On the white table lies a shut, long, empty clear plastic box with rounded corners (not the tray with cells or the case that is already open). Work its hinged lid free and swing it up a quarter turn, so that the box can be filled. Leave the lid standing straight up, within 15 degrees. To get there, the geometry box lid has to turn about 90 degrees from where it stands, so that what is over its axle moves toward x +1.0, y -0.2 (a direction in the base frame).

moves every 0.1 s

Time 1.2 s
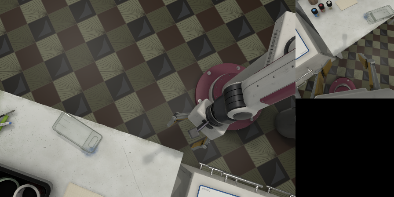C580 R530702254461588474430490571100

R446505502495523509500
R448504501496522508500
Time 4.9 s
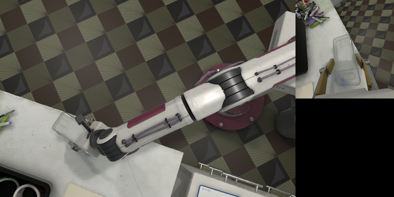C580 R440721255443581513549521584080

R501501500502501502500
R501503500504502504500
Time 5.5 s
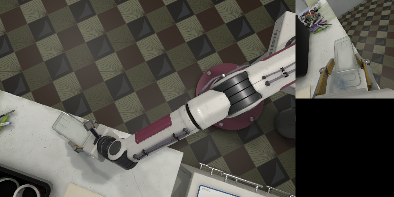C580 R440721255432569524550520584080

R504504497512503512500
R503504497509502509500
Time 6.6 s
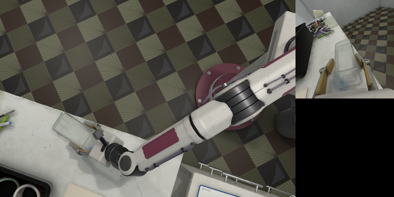C580 R441721254425558532550517585079

hold
hold
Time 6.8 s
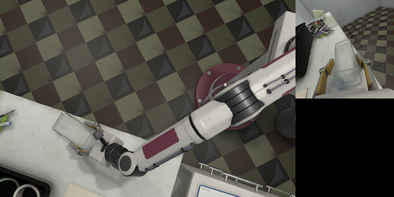C580 R441722254426559532550517585087

hold
R498499501498499498500
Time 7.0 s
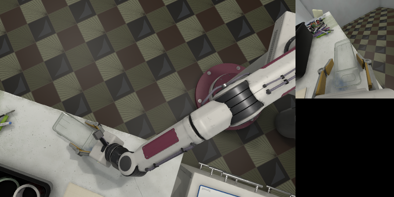C580 R441722254426559533550517585087

R494498503495499496500
R490495505492499494500
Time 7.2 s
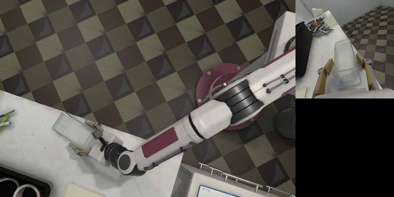C580 R441722254427560531550517585087

R488495506490499493500
R489492504490499494500
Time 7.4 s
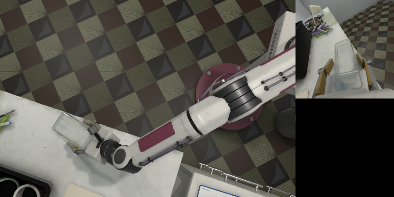C580 R439721255429565528551520584087

R492489502492500497500
R495484499493500500500
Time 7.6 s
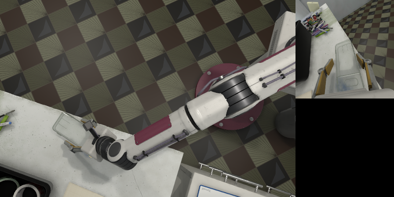C580 R437719256431568524551523583087

R497480497492499501500
R497477497491499501500
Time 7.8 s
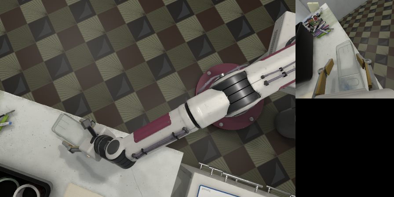C580 R437716255430568521551526582087

R496473495490498501500
R495471493489498501500
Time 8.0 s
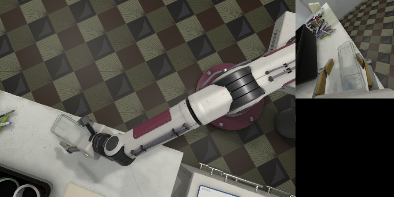C580 R436712255430569517550531581087

R493468490488498502500
R491468487487498503500
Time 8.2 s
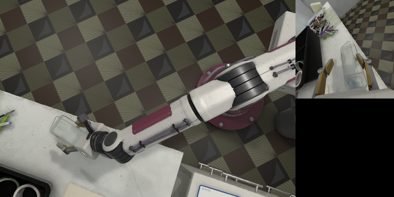C580 R435707253429569512549537579087

R489469484487499505500
R488472482487499506500
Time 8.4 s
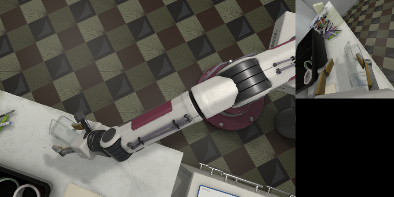C580 R433702251427568506547544577087

R488476481486500508500
R488481482486500508500
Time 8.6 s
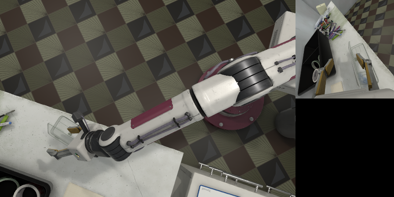C580 R431698248425566501545551573087

R490487484488500507500
R493493488492499505500
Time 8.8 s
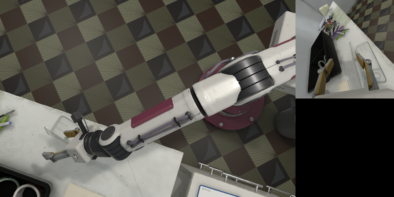C580 R430695245422562496543558569087

R496497493
hold
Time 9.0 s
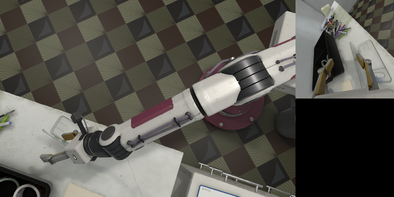C580 R429694243421560494541561567087

R499500499499500501500
R500500500
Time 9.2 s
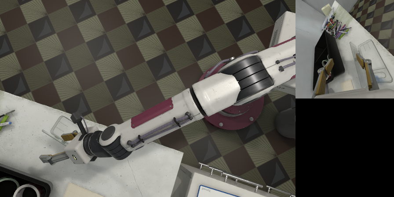C580 R429694243420560493541562567087

hold
hold
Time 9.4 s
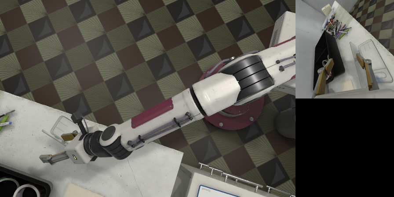C580 R429694243420560493541562567087

hold
R504498505
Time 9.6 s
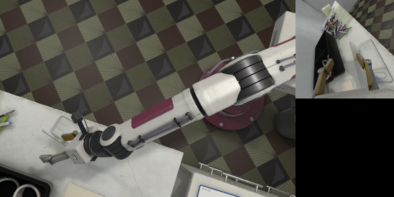C580 R429694243420560493541562567087

R508495509500500500540
R517485514500500500540
